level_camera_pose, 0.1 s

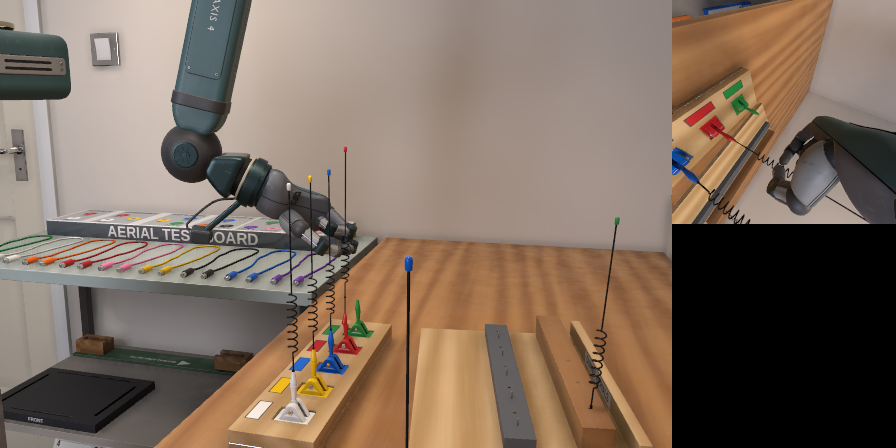R 14 193 805, 66 47 -59, 61 13 78, 1, tips 20 33 108, 19 54 109, 7 45 63. Base. Camera 342, 0 19 98, 100 1 0
R504548451566547441561513578001t500500500i500500500m500500500 B500500500

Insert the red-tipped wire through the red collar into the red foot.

R504549451566546441561513578001t500507496i501494497m500499501
